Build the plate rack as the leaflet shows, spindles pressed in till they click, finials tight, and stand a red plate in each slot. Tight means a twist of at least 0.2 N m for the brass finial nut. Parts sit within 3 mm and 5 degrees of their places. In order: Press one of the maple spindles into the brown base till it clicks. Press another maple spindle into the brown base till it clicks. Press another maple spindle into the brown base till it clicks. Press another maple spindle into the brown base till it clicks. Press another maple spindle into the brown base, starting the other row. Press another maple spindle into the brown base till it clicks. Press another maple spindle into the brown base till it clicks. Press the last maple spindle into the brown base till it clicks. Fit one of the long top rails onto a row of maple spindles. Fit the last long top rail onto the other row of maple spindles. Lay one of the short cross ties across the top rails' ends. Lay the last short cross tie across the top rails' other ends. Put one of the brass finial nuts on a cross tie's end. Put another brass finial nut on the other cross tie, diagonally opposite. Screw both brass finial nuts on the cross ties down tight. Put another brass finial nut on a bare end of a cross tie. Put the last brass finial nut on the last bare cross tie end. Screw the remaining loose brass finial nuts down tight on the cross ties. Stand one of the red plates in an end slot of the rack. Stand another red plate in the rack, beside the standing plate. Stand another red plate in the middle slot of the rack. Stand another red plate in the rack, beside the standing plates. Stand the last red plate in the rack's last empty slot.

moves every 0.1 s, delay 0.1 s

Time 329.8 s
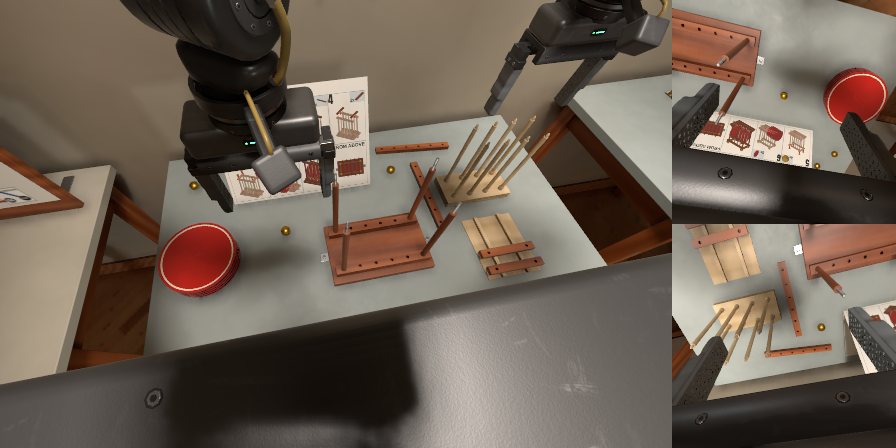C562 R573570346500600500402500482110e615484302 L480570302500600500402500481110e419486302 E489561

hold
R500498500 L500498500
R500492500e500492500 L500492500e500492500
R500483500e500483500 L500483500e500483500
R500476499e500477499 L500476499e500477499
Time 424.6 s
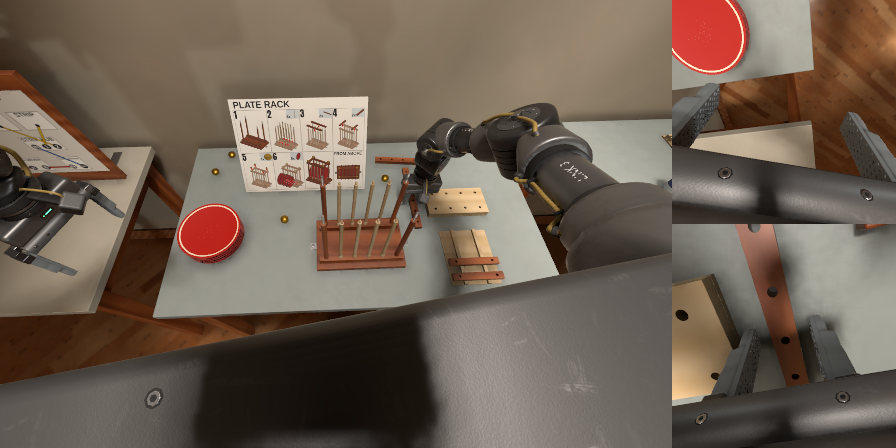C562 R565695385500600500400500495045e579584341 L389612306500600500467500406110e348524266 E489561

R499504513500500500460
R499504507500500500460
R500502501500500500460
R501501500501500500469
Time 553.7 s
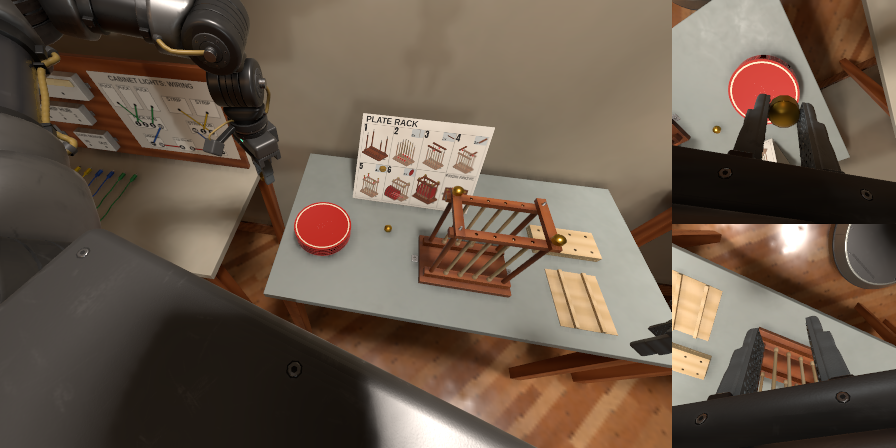C556 R621613276500600501412501453040e650525225 L458613364500600501436500577026e403523352 E525556

B555502551
B556502550
B552502547
L499498497 B543501538
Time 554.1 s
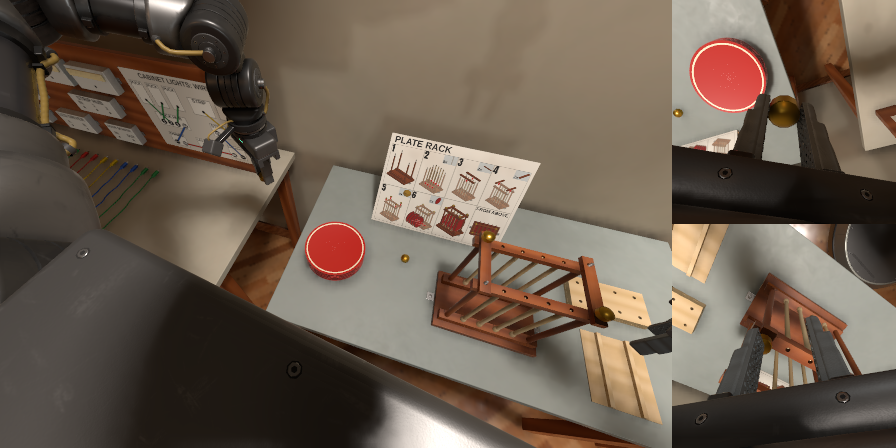C557 R621613276500600500412500453040e649524220 L458614363500600500436501577026e403523348 E525556

B529501526
B513500513
R499498494 L499497495
hold
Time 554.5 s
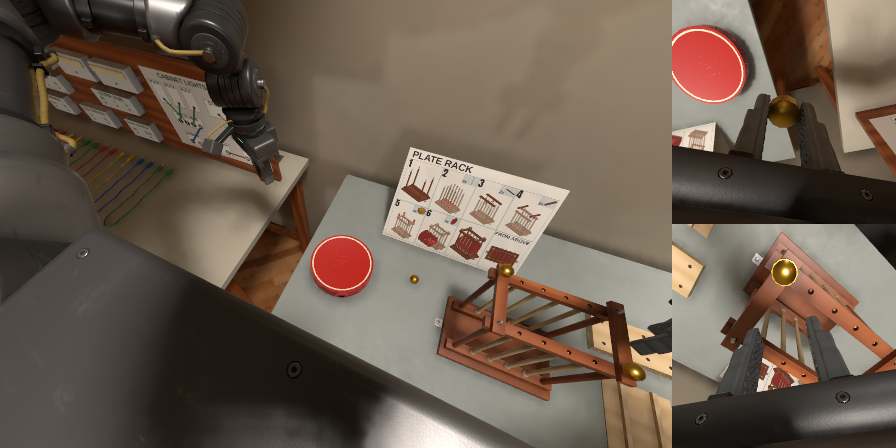C557 R621614275500600499412500453040e650524225 L457614363500600499436501577026e401523349 E525556

hold
hold
hold
hold
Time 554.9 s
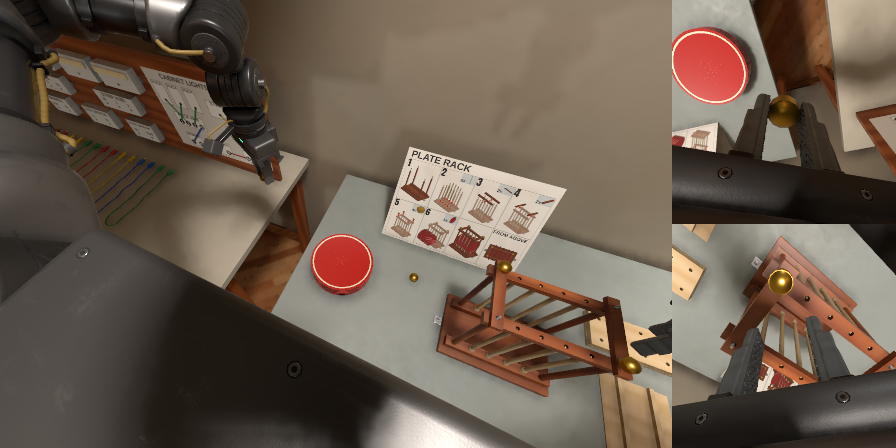C557 R621613276500600500412500453040e650524227 L458613363500600500436500577026e402523351 E525556

hold
hold
L500499498
hold
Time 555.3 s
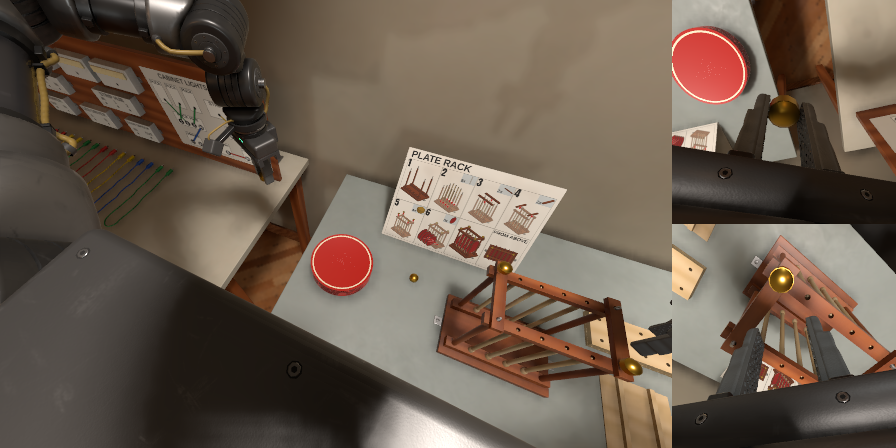C557 R622613276500600500412500453040e651524227 L458613363500600500436500577026e402523351 E525556

E492500
L500500501 E470500
E438500
E411500
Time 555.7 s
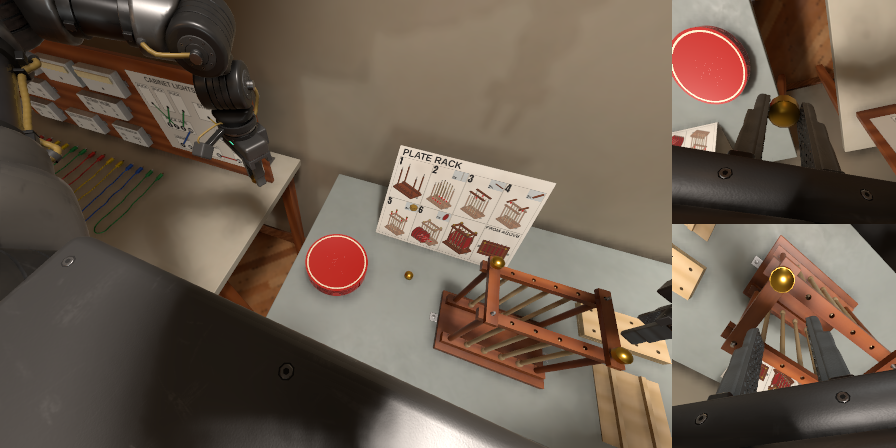C557 R619613283500600500415500447040e651524236 L450613360500600500432500573026e395523344 E521556

E401500
E414500
E444500
hold
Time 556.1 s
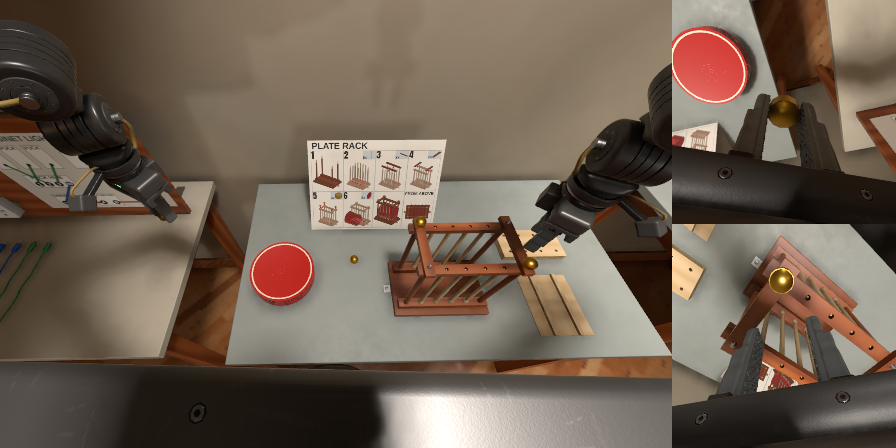C557 R592613325500600500441500419040e639524294 L406613333500600500409500542026e362523297 E499556

hold
hold
hold
hold
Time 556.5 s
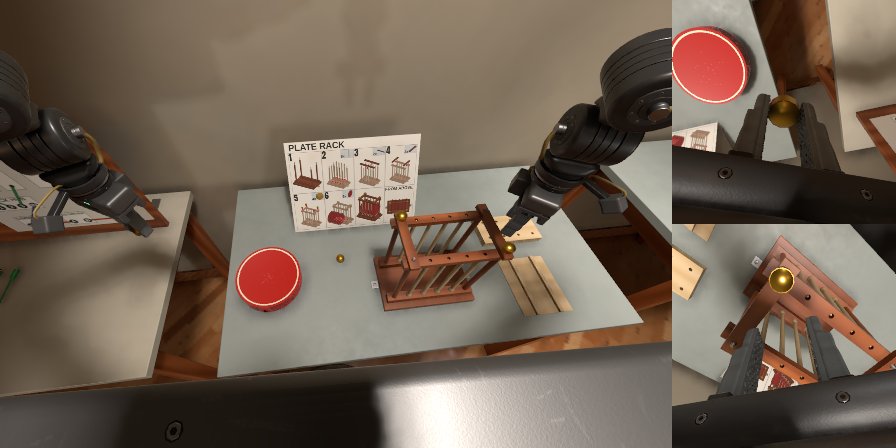C557 R586613331500600500446500416040e636524302 L401613327500600500407500536026e358523289 E496556

hold
R490501503500495500505
R478502507500489500500
R463503511500482500500
R453504514500477500500
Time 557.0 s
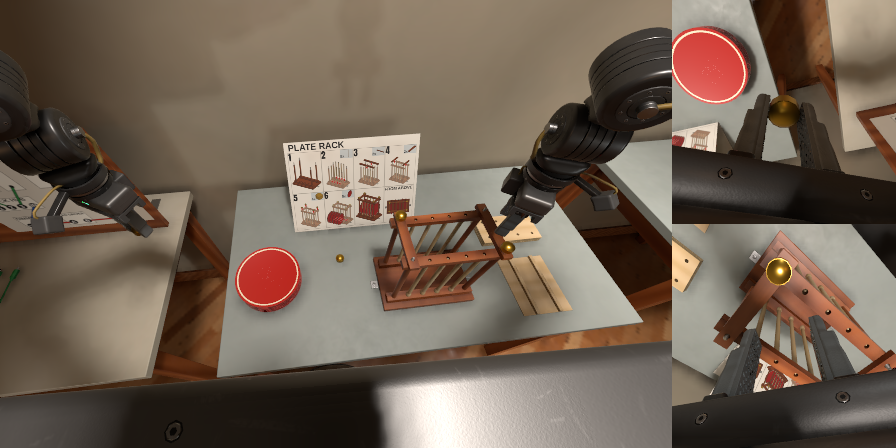C557 R582614332500600500453500412045e632524306 L401613327500600500407500536026e358523289 E496556

R447505516500475500500e453494539
R446505516500474500500e451494536
R447504516500474500500e451496532
R447505516500474501500e449500529
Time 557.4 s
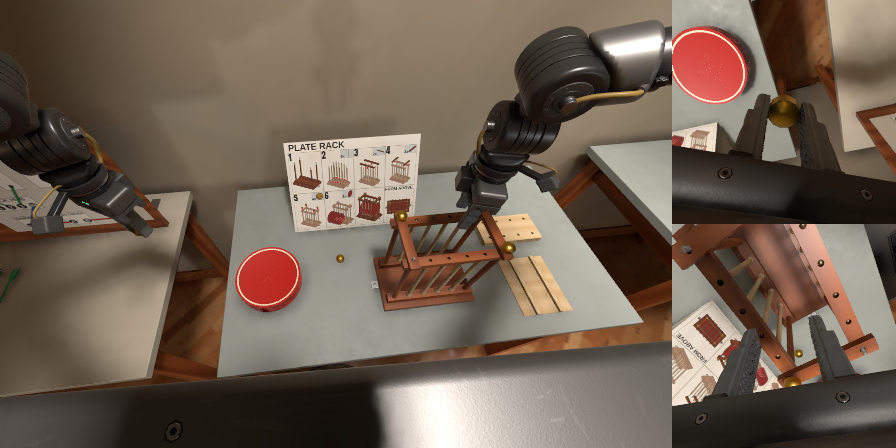C557 R562615338501600500485500401045e615521321 L401613327500600500407500536026e358523288 E496556

R447505516500474501500e450500525
R447505516500474501500
R448507516501473500500
R448511516501473500500
